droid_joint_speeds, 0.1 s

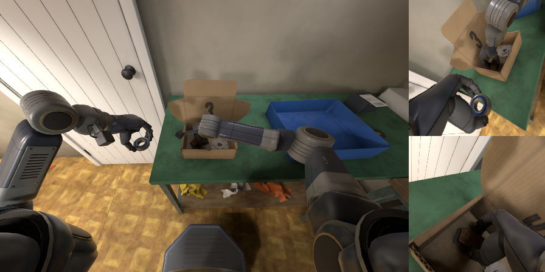R joints 17 72 -90 90 40 -71 62, 525 27 23, 0 -1 -100, 96 28 0, 33, tips 14 21 125, 24 69 125, 6 70 125, -10 44 56, -22 42 51. L joints 70 67 -57 122 80 -92 7, 400 220 172, 0 0 -100, -82 57 0, 43, tips 16 -15 124, 24 -73 125, 6 -73 125, -10 -43 56, -22 -42 51. Torso joints 495. Base. Head 0 50. Camera 111 1 552, 64 0 -77, 0 -100 0

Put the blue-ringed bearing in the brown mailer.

[0.01, -0.04, -0.03, -0.02, -0.04, 0.03, 0.00, 0.82, 0.000, 0.000, 0.000, 0.000, 0.000, 0.000, 0.000, 0.000, 0.000, 0.000, 0.000, 0.000, 0.000, 0.000, 0.000, -0.01, 0.00, 0.00, -0.01, 0.00, 0.00, -0.01, 0.70, 0.000, 0.000, 0.000, 0.000, 0.000, 0.000, 0.000, 0.000, 0.000, 0.000, 0.000, 0.000, 0.000, 0.000, 0.000, -0.001, 0.000, 0.000, 0.00, 0.00, 0.00]
